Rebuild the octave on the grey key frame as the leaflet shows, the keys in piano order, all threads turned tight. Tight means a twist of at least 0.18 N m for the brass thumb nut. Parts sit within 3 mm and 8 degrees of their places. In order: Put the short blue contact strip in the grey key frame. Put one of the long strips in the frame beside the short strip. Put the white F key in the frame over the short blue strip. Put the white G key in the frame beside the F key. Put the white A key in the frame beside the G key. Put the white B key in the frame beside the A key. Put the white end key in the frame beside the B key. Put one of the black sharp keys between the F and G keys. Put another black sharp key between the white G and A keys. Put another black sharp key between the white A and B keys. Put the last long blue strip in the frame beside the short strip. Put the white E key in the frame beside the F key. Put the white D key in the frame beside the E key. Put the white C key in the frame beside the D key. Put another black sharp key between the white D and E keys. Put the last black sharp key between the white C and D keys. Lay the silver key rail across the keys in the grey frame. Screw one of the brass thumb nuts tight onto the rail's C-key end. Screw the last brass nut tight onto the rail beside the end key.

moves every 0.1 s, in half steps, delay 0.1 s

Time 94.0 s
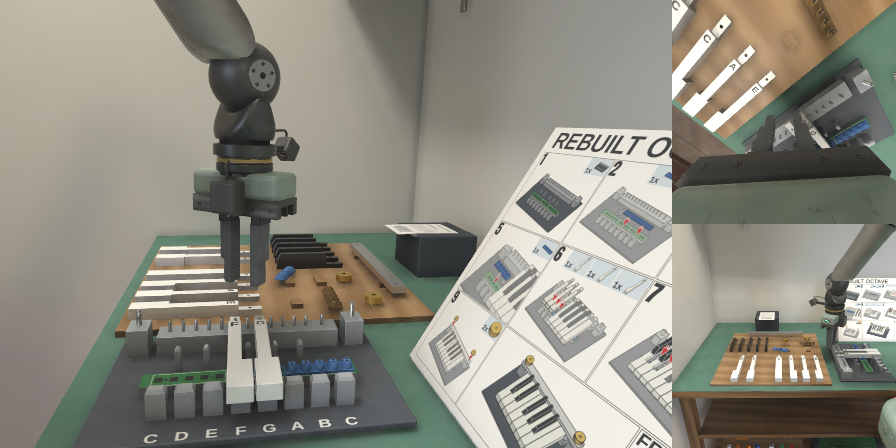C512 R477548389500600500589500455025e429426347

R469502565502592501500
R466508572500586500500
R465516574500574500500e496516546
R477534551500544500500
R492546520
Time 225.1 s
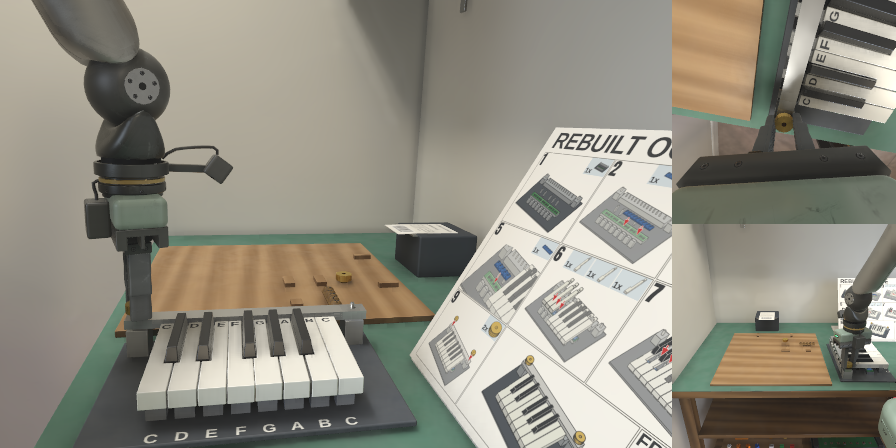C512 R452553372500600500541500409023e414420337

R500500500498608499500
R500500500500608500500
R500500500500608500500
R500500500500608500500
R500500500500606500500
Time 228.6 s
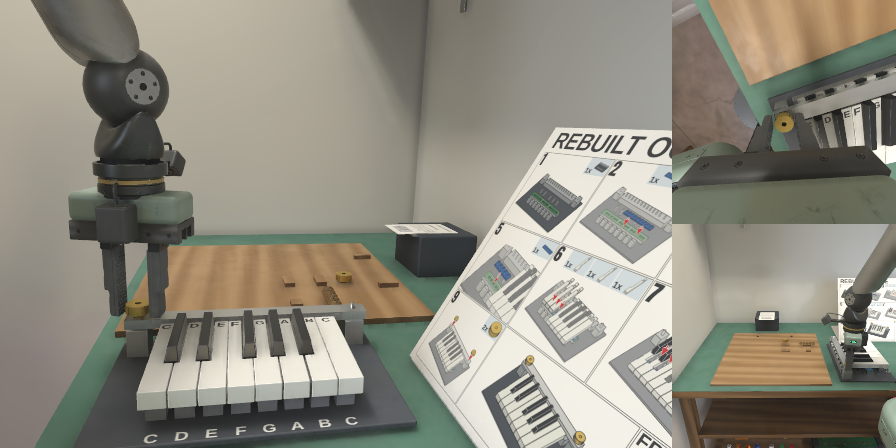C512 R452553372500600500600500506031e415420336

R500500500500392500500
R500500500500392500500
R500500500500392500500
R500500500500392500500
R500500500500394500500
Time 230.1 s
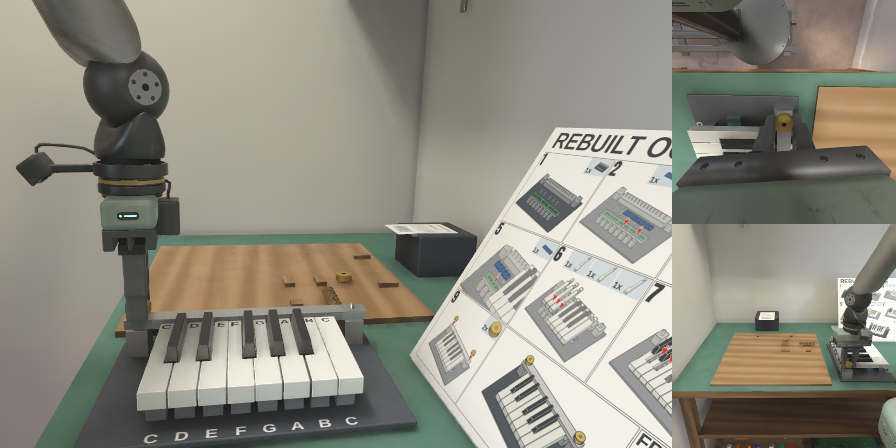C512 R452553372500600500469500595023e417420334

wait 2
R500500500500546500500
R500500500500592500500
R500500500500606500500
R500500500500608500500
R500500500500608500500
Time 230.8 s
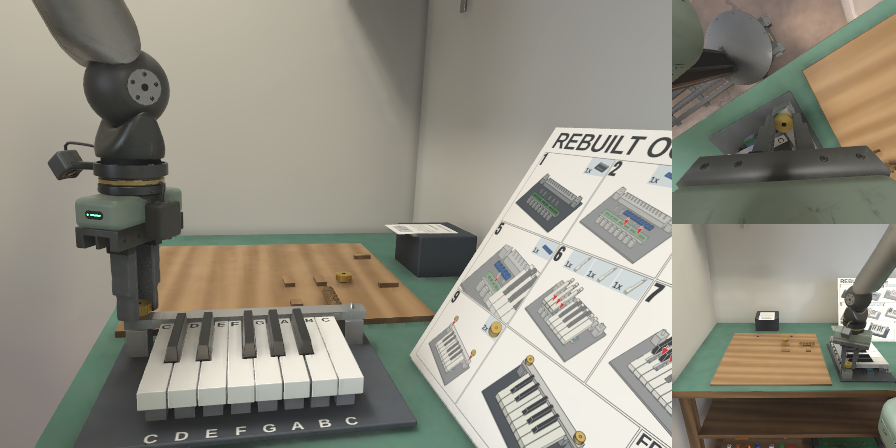C512 R452553372500600500543500590023e416420335

R500500500500606500500
R500500500500606500500
R500500500500608500500
R500500500500608500500
R500500500500608500500e501502498
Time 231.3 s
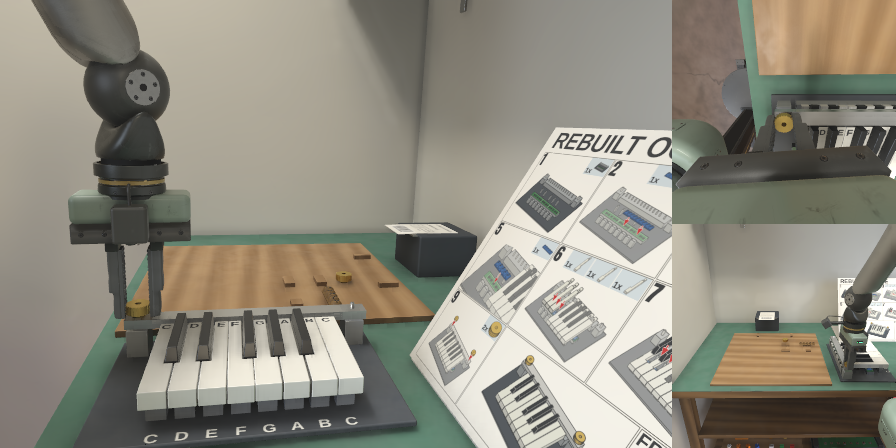C512 R452553372500600500600500509023e415420337

R500500500500608500500
R500500500500608500500
R500500500500608500500
R500500500500608500500
R500500500500608500500
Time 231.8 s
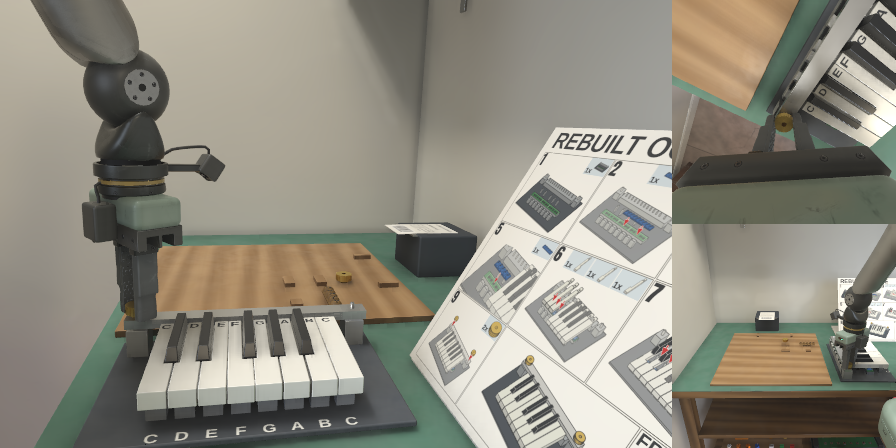C512 R452553372500600500558500419023e414420337

R500500500500608500500
R500500500500608500500
R500500500500608500500
R500500500500608500500
R500500500500608500500
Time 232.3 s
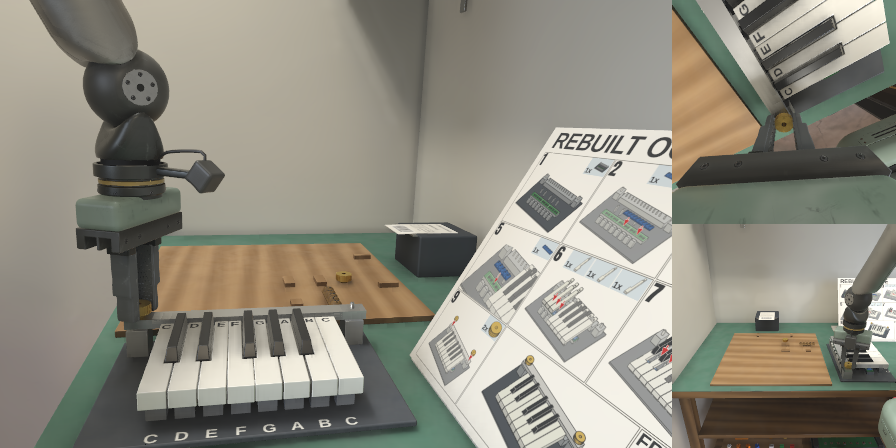C512 R452553372500600500469500405023e414420338

R500500500500608500500
R500500500500606500500
R500500500500606500500
R500500500500608500500
R500500500500608500500
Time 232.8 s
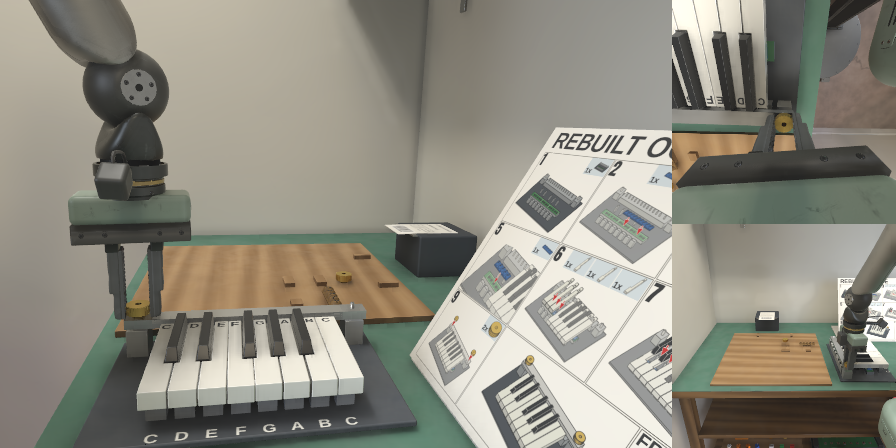C512 R452553372500600500403500477023e413420339

R500500500500602500500
R500500500500574500500
R500500500500542500510
R500500500500518500508
hold
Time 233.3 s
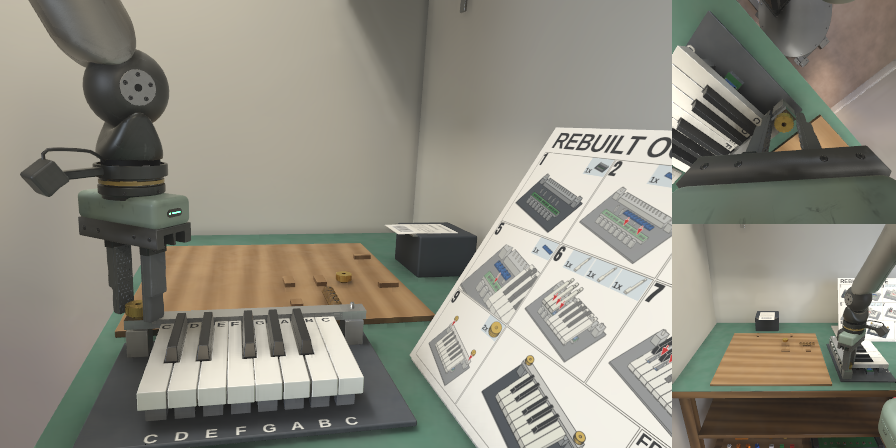C512 R452553372500600500411500545031e412420340

hold
R500500500500492500500e506500496
R500500500500454500500e509500495
R500500500500412500500
R500500500499394502500
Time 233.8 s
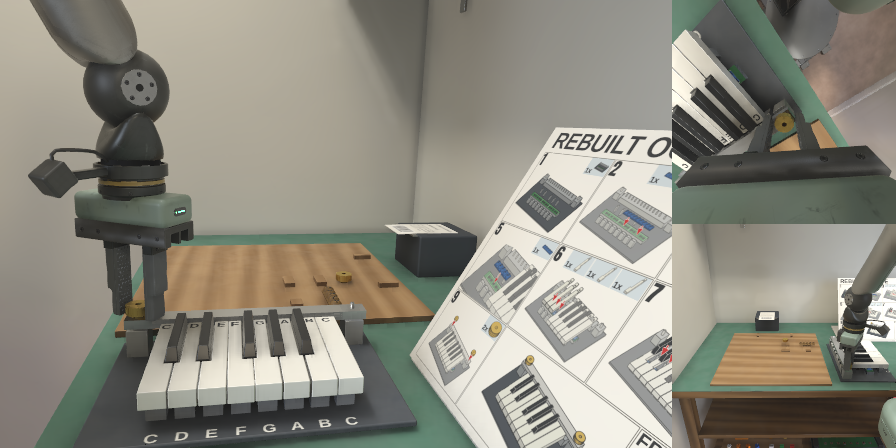C512 R452553372500600500401500512031e413420339

R500500500499392502500
R500500500500392500500
R500500500500392500500
R500500500500394500500
R500500500502394501500
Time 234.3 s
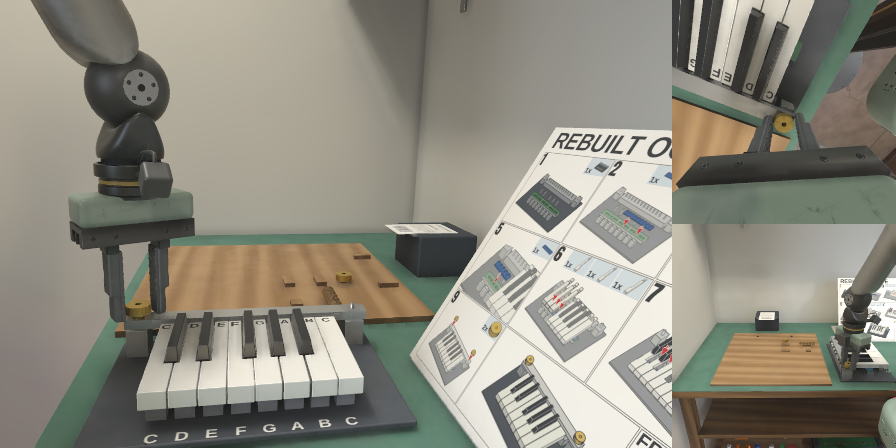C512 R452553372500600499439500421031e414420339

R500500500500392500500
R500500500500392500500
R500500500499392502500
R500500500499392502500
R500500500500392500500
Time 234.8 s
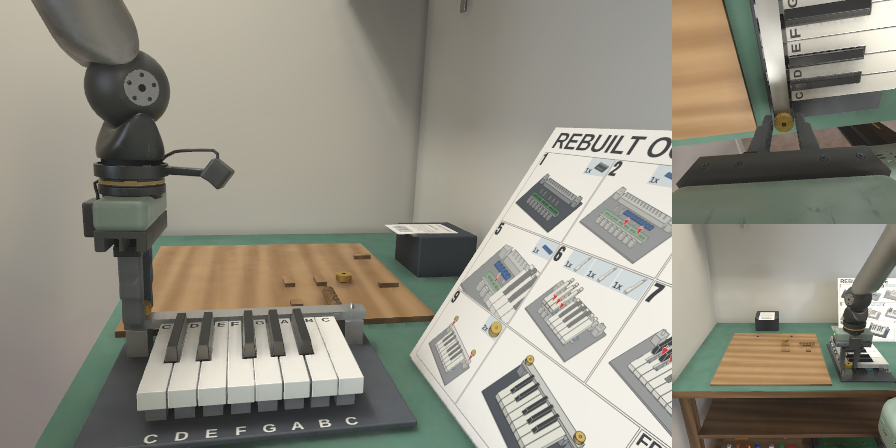C512 R452553372500600500538500407031e414420338

R500500500500392500500
R500500500500392500500
R500500500500394500500
R500500500500392500500e506502490
R500500500500392500500
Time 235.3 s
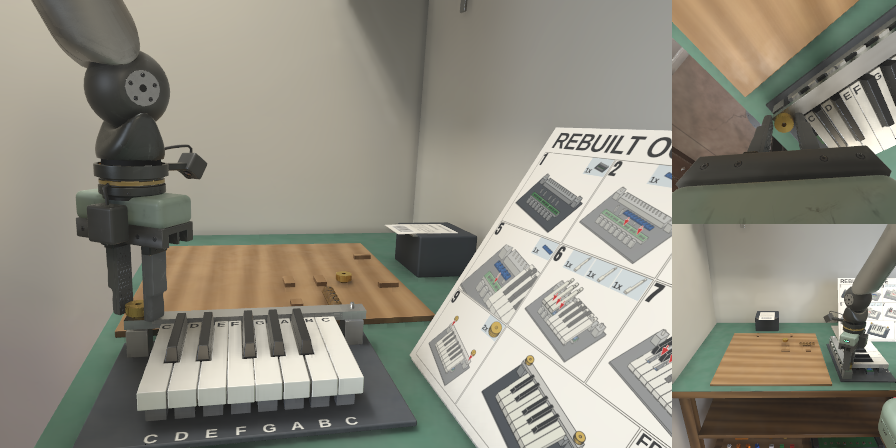C512 R452553372500600500597500475031e415420337

R501500498500394500500
R500500500500392500500
R500500500500392500500
R500500500500392500500
R500500500500392500500
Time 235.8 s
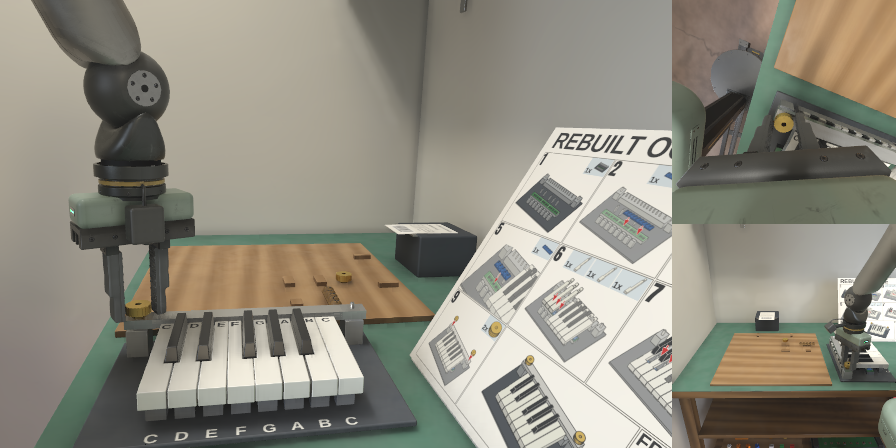C512 R452553372500600500571500571031e416420335

R500500500499392502500
R500500500499394502500
R500500500500398500500
R500500500502426501500
R500500500502460501500
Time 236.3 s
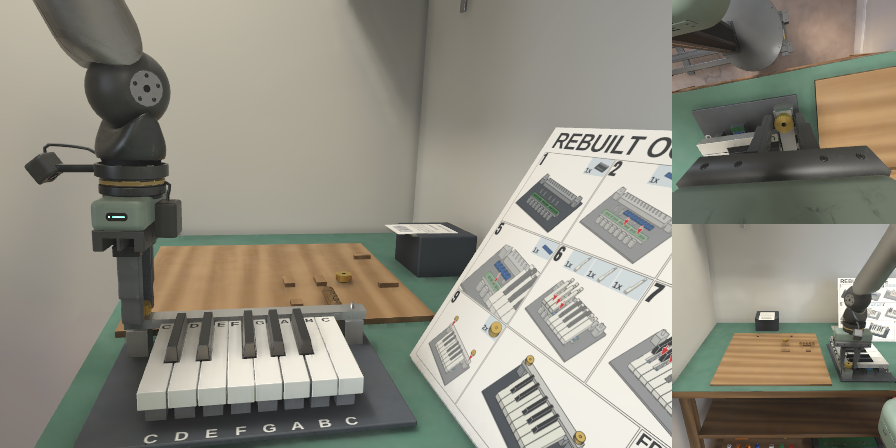C512 R452553372500600500476500597031e417420334

R500500500500484500500
hold
R500500500500500500500
R500500500500500500469
hold
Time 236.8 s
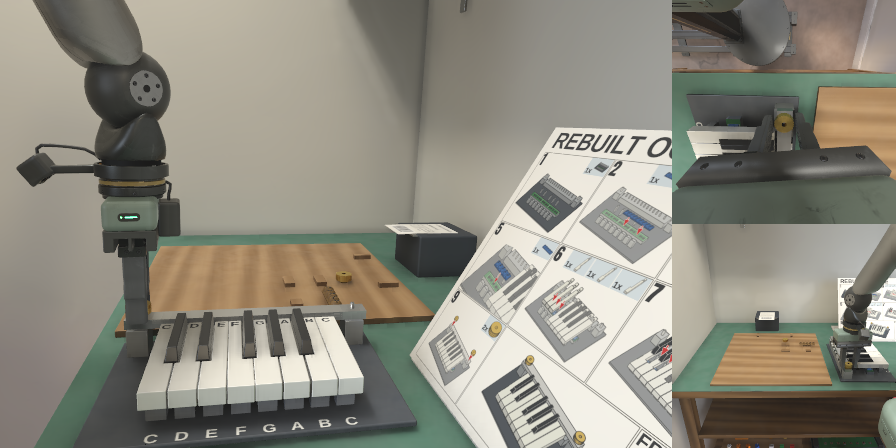C512 R452553372500600500468500595030e417420334

hold
R500500500
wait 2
R500500500500546500500
R500500500500592500500
R500500500500606500500
R500500500500608500500
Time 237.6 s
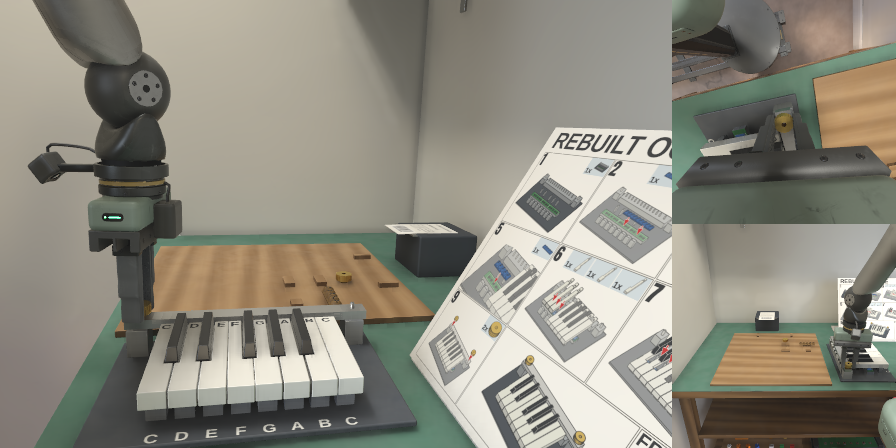C512 R452553372500600500503500600023e417420335

R500500500500608500500
R500500500498608499500
R500500500498608499500
R500500500500606500500e503500499
R500500500500606500500
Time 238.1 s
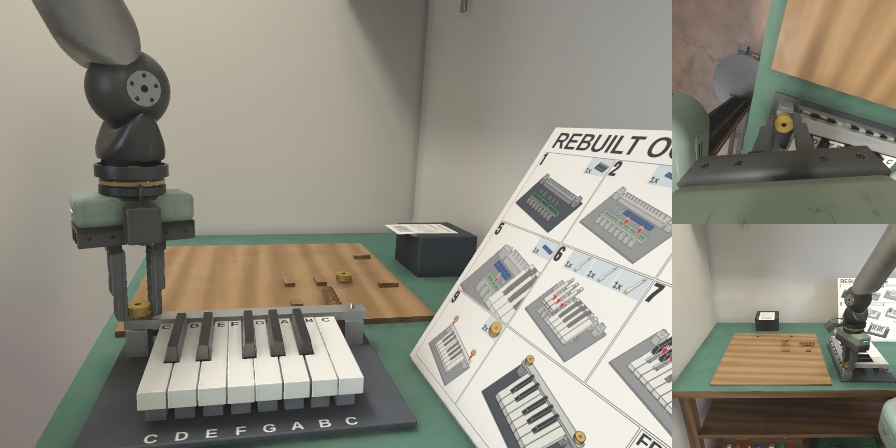C512 R452553372500600500592500539023e416420336

R500500500500608500500
R500500500498608499500
R500500500498608499500
R500500500500608500500
R500500500500608500500
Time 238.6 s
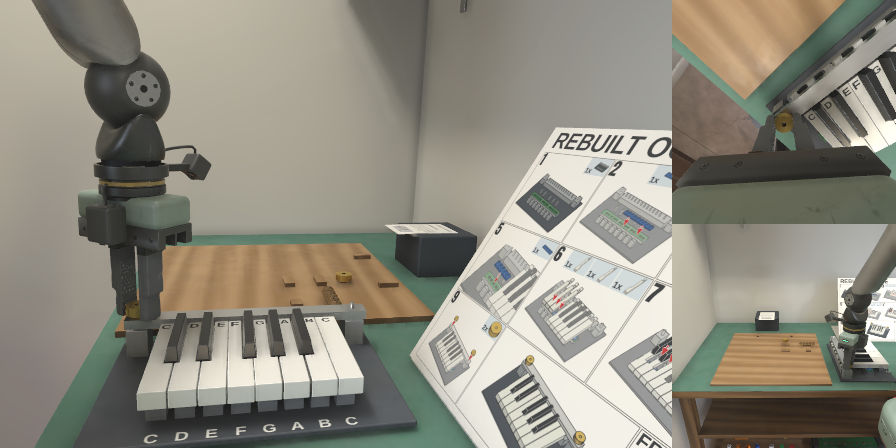C512 R452553372500600500580500440023e415420337

R500500500500608500500
R500500500500608500500
R500500500498608499500
R500500500498606499500
R500500500500596500500
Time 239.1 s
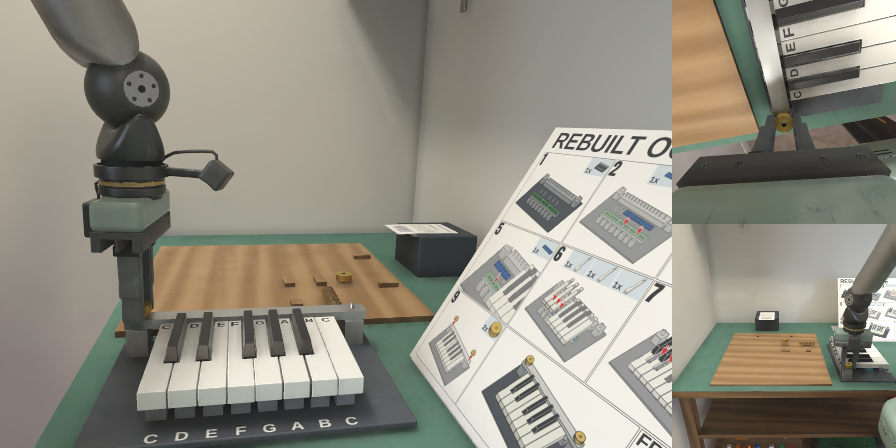C512 R452553372500600500500500400023e414420338

R500500500500582500500
R500500500500550500500
hold
hold
hold
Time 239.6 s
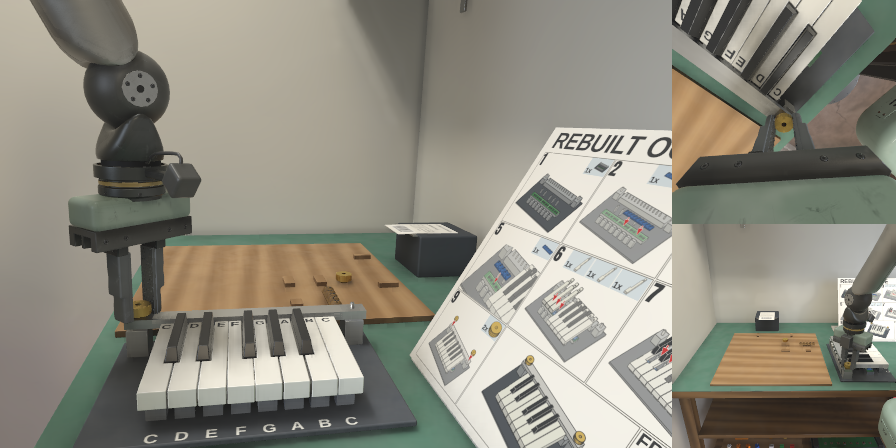C512 R452553372500600500446500416023e414420339

R500500500500536500500
R500500500500564500500
R500500500500548500500
hold
hold
